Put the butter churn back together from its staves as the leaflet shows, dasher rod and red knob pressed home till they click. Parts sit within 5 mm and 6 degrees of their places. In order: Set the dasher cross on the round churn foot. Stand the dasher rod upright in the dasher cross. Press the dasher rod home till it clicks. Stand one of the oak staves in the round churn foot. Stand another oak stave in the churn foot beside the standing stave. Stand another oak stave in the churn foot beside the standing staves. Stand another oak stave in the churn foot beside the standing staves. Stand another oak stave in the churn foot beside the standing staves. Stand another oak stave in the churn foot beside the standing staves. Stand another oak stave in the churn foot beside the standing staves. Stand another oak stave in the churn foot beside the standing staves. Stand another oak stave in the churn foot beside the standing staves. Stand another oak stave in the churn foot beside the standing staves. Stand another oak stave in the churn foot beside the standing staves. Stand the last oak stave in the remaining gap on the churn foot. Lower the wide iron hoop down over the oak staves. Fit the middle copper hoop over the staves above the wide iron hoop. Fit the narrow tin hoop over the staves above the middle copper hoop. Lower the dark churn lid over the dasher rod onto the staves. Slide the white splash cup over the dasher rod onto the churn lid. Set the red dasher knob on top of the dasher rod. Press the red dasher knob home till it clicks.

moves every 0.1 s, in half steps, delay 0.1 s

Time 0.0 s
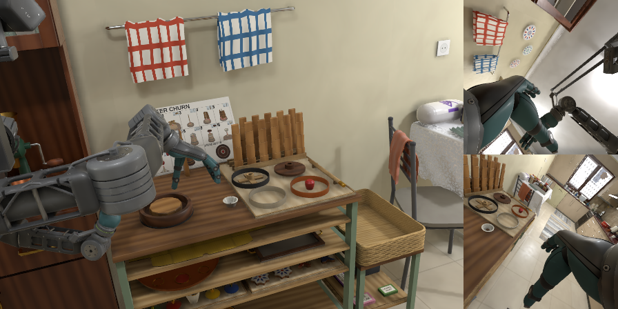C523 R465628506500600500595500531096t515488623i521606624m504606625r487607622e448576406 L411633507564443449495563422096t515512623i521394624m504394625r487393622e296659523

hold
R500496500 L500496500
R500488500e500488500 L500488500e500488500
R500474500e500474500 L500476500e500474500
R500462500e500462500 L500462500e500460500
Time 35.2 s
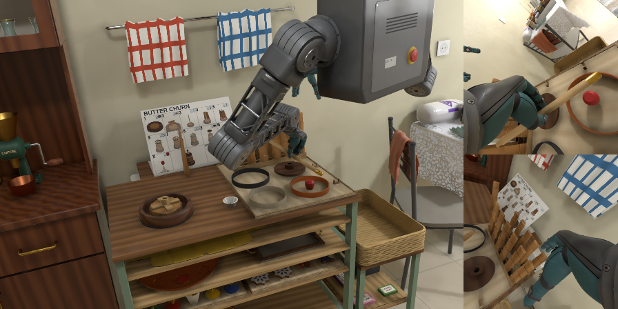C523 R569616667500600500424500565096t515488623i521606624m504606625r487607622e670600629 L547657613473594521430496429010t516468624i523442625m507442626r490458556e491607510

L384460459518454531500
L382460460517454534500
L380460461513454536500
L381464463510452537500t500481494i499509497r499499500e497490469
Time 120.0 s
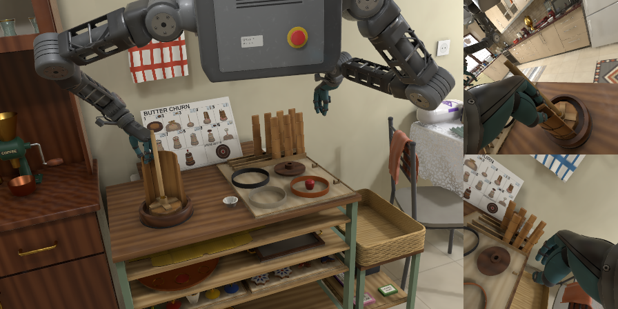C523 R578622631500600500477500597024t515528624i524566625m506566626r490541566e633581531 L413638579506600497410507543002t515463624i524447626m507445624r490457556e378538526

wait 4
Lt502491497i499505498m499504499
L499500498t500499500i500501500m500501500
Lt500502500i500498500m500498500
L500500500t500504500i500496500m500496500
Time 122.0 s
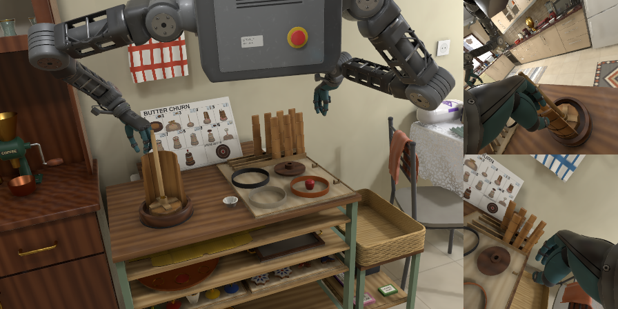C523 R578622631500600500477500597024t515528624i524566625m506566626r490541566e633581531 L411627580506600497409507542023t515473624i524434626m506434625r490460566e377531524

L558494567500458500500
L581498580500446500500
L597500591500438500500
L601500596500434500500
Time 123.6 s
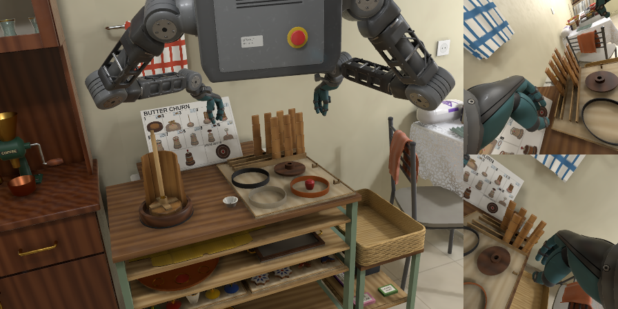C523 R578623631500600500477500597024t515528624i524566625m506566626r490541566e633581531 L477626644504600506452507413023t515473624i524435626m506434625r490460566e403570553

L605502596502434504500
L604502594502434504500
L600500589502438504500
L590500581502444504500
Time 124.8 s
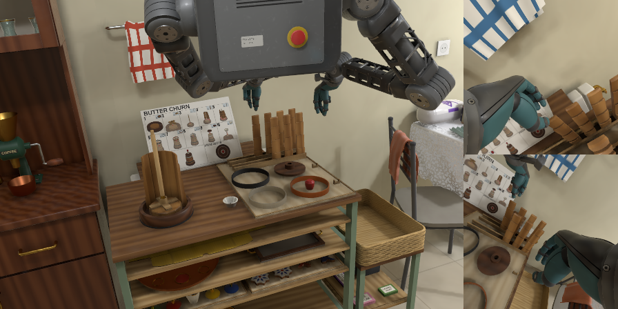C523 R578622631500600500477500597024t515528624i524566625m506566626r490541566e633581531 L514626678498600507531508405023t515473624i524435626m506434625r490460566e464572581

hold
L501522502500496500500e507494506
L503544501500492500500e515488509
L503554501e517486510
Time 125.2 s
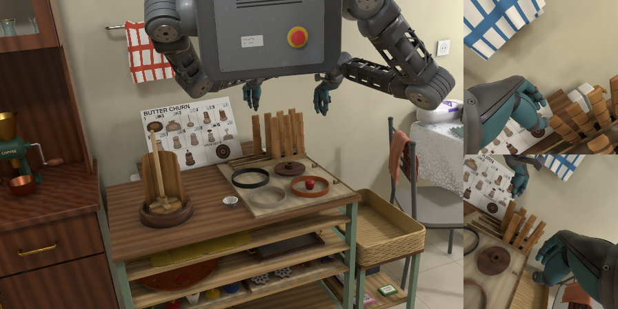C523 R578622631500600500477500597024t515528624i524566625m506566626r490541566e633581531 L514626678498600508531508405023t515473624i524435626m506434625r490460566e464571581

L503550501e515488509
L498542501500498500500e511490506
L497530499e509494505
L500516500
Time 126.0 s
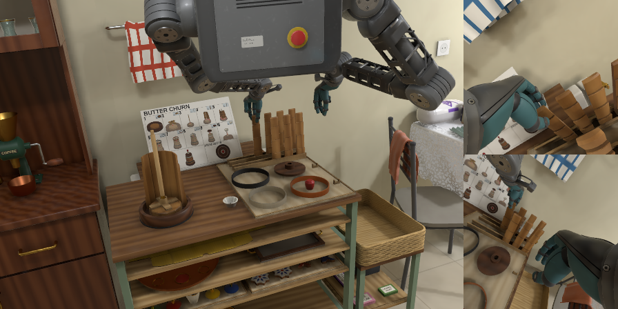C523 R578622631500600500477500597024t515528624i524566625m506566626r490541566e633581531 L514640678497600507535508407023t515473624i524435626m506434625r490460566e468568583

Lt500495500i500506500m500504500
hold
Lt500495500i500507500m500504501
Lt500495500i500507500m500504501
Lt500495500i500507500m500505500
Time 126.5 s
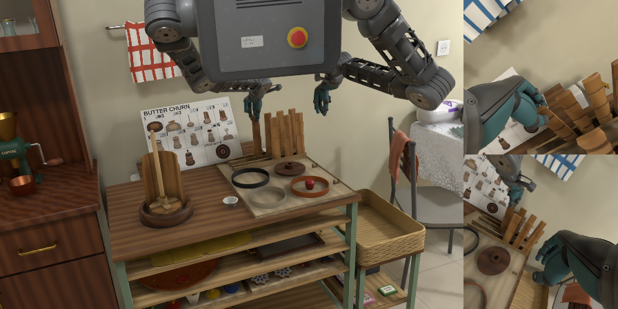C523 R578622631500600500477500597024t515528624i524566625m506566626r490541566e633581531 L514640678497600507535508407013t515468625i524441626m506438625r490460566e468568583

Lt500495500i500507499m500506499
Lt500500499i500502499m500506499
Lt500498499i499503499m500501500
Lt501490497i498505498m500502498r500500499
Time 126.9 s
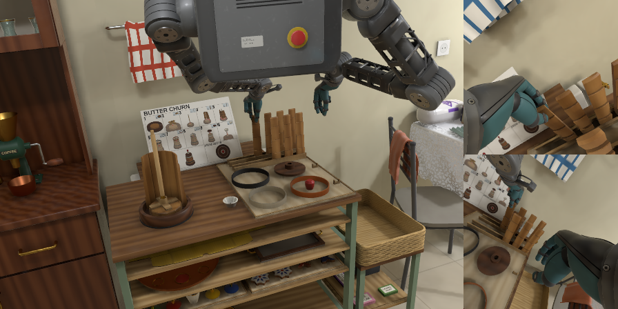C523 R578622631500600500477500597024t515528624i524566625m506566626r490541566e633581531 L514640678497600507535508407005t515466625i524446626m507444626r490460566e468568583

Lt502482494i498508497m499504497r500500497
Lt502479492i498510496m499508496
Lt502480493r500500497
L500486500t502481493i497511496r500500497
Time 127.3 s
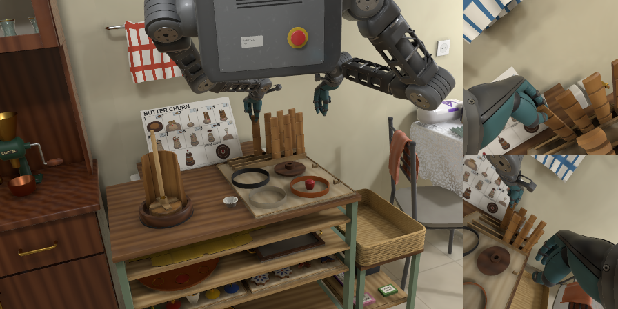C523 R578622631500600500477500597024t515528624i524566625m506566626r490541566e633581531 L514640678497600507535508407003t515464624i524447626m506444625r490460564e468569583

L501462502r500500497e473484514
L492440497500502500500r500500497e445482520
L477430488500508500500e421490513
L459438470500516500500r500499497e397504495
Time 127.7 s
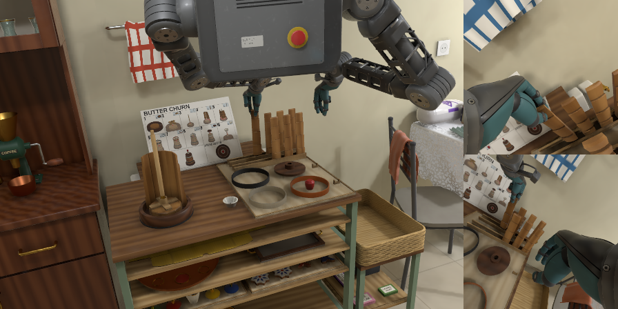C523 R578622631500600500477500597024t515528624i524566625m506566626r490541566e633581531 L514633678497600508534508406002t515463624i524447626m506444625r490460560e463566585

L440452457500524500500e377510479
L420466443500530500500e362508464
L407470432498534501500t503481493r500499499e352500451
L400466426500536500500e349486439
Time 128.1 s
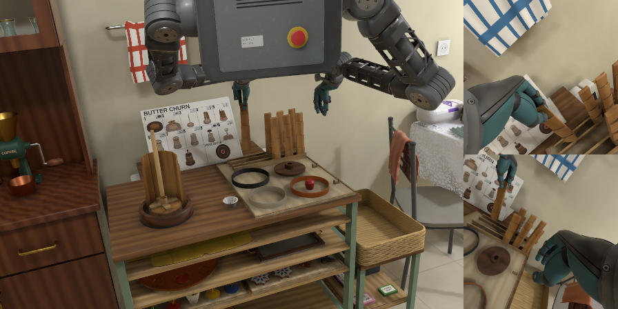C523 R578622631500600500477500597024t515528624i524566625m506566626r490541566e633581531 L503623670498600509520509402002t515463624i524447626m506444625r490459557e439568582

L395466426499538498500e352472432
L395466424499540498500r500499499e360456424
L394464427500540500500e370442417
L394462427500540500500e380430411
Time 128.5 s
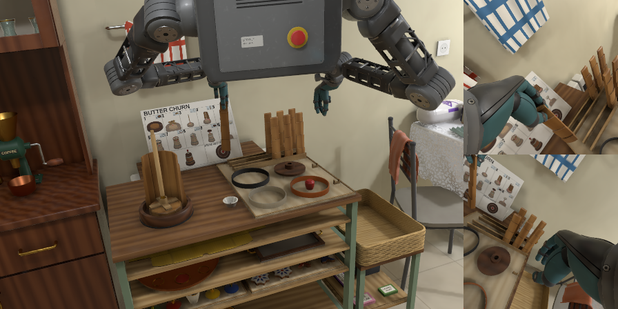C523 R578622631499600500477500597024t515528624i524566625m506566626r490541566e633581531 L480615653501600509490509401002t515463624i524447626m506444625r490457556e410563569

L393462425499540498500e391418406
L393462425499538498500e405408402
L393462425502538499500
L394462428502538499500
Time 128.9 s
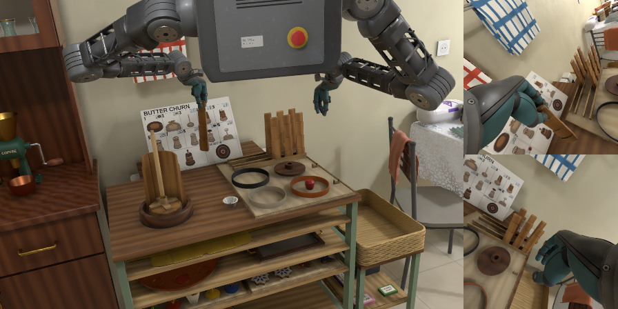C523 R578622631499600500477500597024t515528624i524566625m506566626r490541566e633581531 L459607637503600509464509407002t515463624i524447626m506444625r490457556e387547550

L398466431499538498500
L405466437499534498500
L415468446502530499500
L421472449502526499500
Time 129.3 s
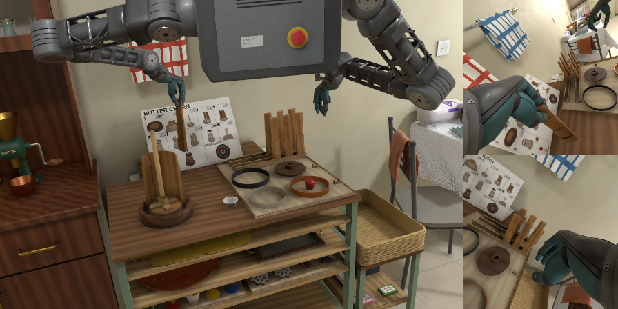C523 R578622631500600500477500597024t515528624i524566625m506566626r490541566e633581531 L440601623505600508441510419002t515463624i524447626m506444625r490457556e377529531

L425476452502526499500
L424474450500526500500
L419472446500528500500
L415470437500532500500
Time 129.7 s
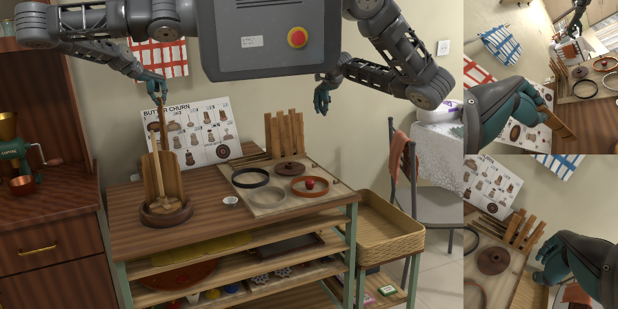C523 R578622631500600500477500597024t515528624i524566625m506566626r490541566e633581531 L425596613507599507427510432002t515463624i524447626m506444625r490457556e376518518

L412468423502538499500e509464441
L413474411500540500500e511476441
L417488401500542500500
L431516397500542500500
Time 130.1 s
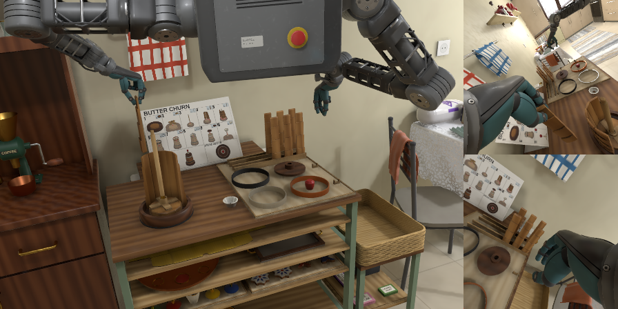C523 R578623631500600500477500597024t515528624i524566625m506566626r490541566e633581531 L410590600509599507414511450002t515463624i524447626m506444625r490457556e377510506

L449550398500538500500
L466580408498532501500
L479604422498526501500
L486614438498520501500
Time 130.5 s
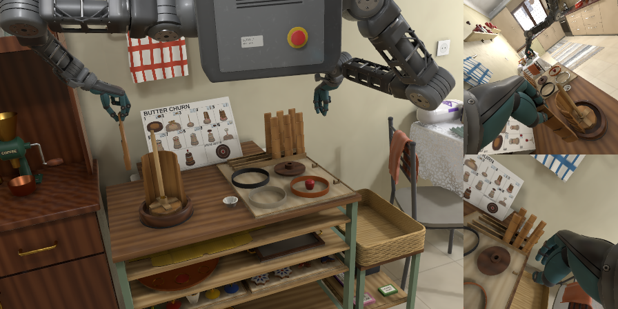C523 R578623631500600500477500597024t515528624i524566625m506566626r490541566e633581531 L398601578511599505404512476002t515463624i524447626m506444625r490457556e379508500

L493616449498518501500
L507602460498514501500
L528580475498510501500
L544554490
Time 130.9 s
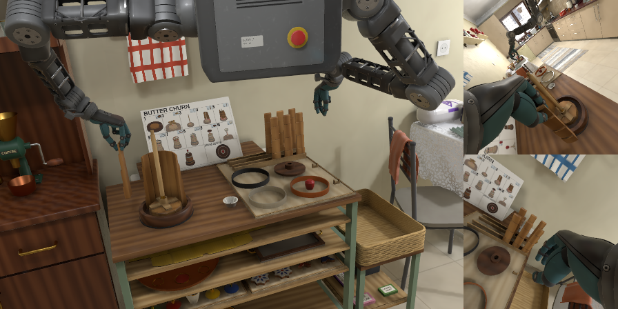C523 R578622631500600500477500597024t515528624i524566625m506566626r490541566e633581531 L397621569512599503402513486002t515463624i524447626m506444625r490457556e377514507

L552530499501502502500
L542514501
hold
L505500502
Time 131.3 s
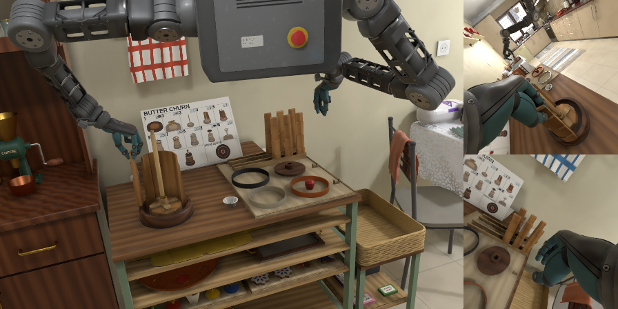C523 R578622631500600500477500597024t515528624i524566625m506566626r490541566e633581531 L407629568512599503401512488002t515463624i524447626m506444625r490457556e376516510

hold
hold
hold
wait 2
L501500502
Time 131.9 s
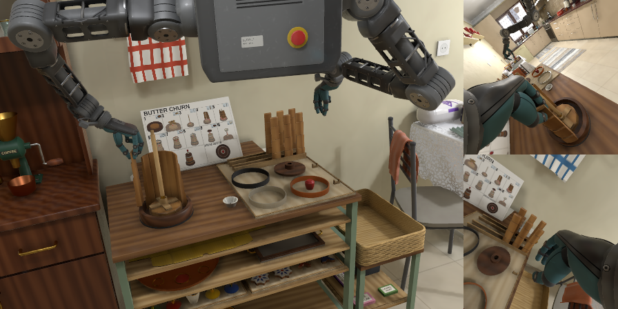C523 R578622631500600500477500597024t515528624i524566625m506566626r490541566e633581531 L407629568512599503401512488002t515463624i524447626m506444625r490457556e376516510

L504502505497496499500t504482493i497512495
L506504508497494499500
L508504509497492497500
L508504508497494497500
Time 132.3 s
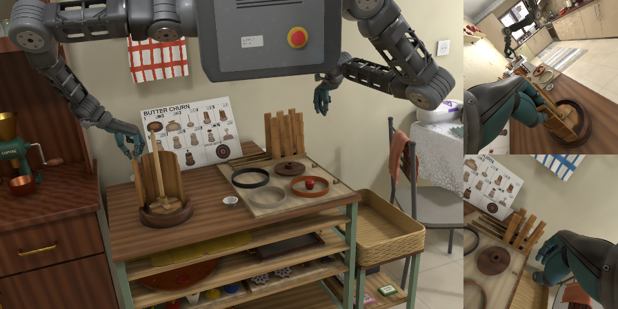C523 R578622631500600500477500597024t515528624i524566625m506566626r490541566e633581531 L408629569512599502402512485003t515464624i525448626m506444625r490457556e376517511

L507504506497496499500
L509504505
L511504506
L509506505500502500500
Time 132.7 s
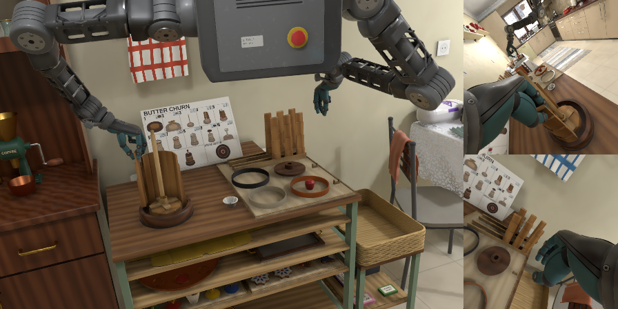C523 R578622631500600500477500597024t515528624i524566625m506566626r490541566e633581531 L409630570513599501402513482002t515464624i525448626m506444625r490457556e376518512

L508508503500504500500
L505510502500504500500
L503510501
L503510501498502501500
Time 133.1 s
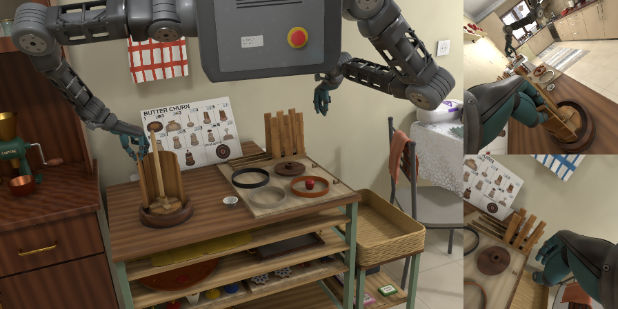C523 R578622631500600500477500597024t515528624i524566625m506566626r490541566e633581531 L411631571513599500402513484002t515464624i525448626m506444625r490457556e376519514

L503510501
L503512501500502500500
L500512500501502502500
L503512501
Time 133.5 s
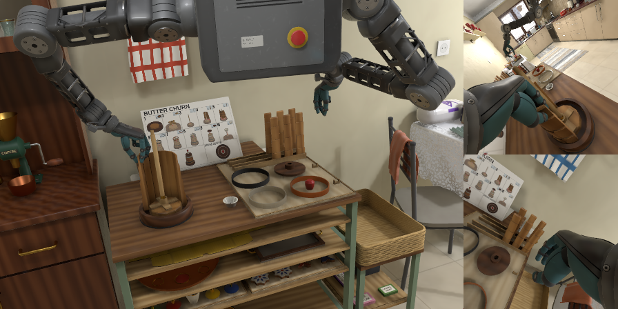C523 R578622631500600500477500597024t515528624i524566625m506566626r490541566e633581531 L411634571513599500402513485002t515464624i525448626m506444625r490457556e376521516

L503510503501502502500
L503510503501502502500
L503510501499502503500
L503512501
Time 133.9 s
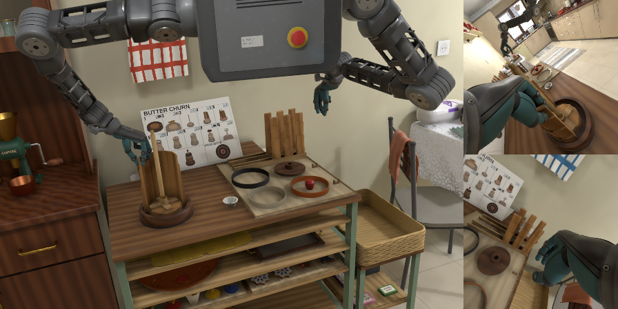C523 R578622631500600500477500597024t515528624i524566625m506566626r490541566e633581531 L412636571511599500402511487002t515464624i525448626m506444625r490457556e376522517

L503512501
L503508501
L500500500
hold
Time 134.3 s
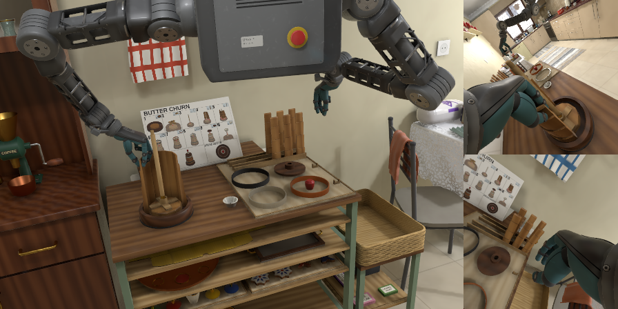C523 R578622631500600500477500597024t515528624i524566625m506566626r490541566e633581531 L412638572511599499401511487002t515464624i525448626m506444625r490457556e376523518

L499500498
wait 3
Lt503485495i496510496m500506497
L500498500t501494499i498504499m500502499
Lt500501500i500499500m500499500
